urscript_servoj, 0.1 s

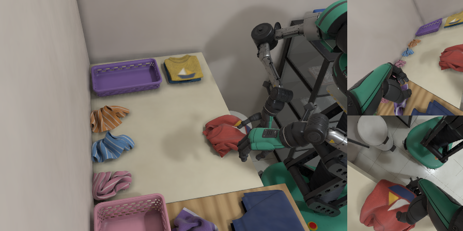R joints 67 39 -91 121 37 -84 -92, 428 -82 781, 84 -3 -53, -53 1 -85, 56, tips 14 11 124, 21 83 126, 4 83 125, -13 83 122, -28 87 110. L joints 74 67 -56 111 81 -59 7, 541 206 1004, 11 -9 -99, -81 57 -14, 20, tips 15 -30 125, 21 -64 125, 4 -65 125, -13 -65 122, -28 -67 109. Torso joints 229. Base. Camera 900 777 1772, -15 -70 -69, -98 20 0
servoj([1.1677, 0.6807, -1.5944, 2.1161, 0.6522, -1.4734, -1.6118]) # right
rq_move(105) # right
set_thumb([0.014, 0.011, 0.124]) # right
set_index([0.021, 0.083, 0.126]) # right
set_middle([0.004, 0.083, 0.125]) # right
set_ring([-0.013, 0.083, 0.122]) # right
set_little([-0.028, 0.087, 0.110]) # right
servoj([1.2959, 1.1690, -0.9794, 1.9378, 1.4138, -1.0324, 0.1148]) # left
rq_move(202) # left
set_thumb([0.015, -0.030, 0.125]) # left
set_index([0.021, -0.064, 0.125]) # left
set_middle([0.004, -0.065, 0.125]) # left
set_ring([-0.013, -0.065, 0.122]) # left
set_little([-0.028, -0.067, 0.109]) # left
set_torso([0.229])
set_base([0.000, 0.000, 0.0000])

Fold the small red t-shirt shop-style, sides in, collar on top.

servoj([1.1665, 0.6801, -1.5955, 2.1174, 0.6506, -1.4743, -1.6100]) # right
rq_move(83) # right
set_thumb([0.015, 0.008, 0.124]) # right
set_index([0.021, 0.086, 0.125]) # right
set_middle([0.004, 0.086, 0.125]) # right
set_ring([-0.013, 0.087, 0.121]) # right
set_little([-0.027, 0.089, 0.110]) # right
set_thumb([0.015, -0.029, 0.124]) # left
set_little([-0.028, -0.068, 0.109]) # left
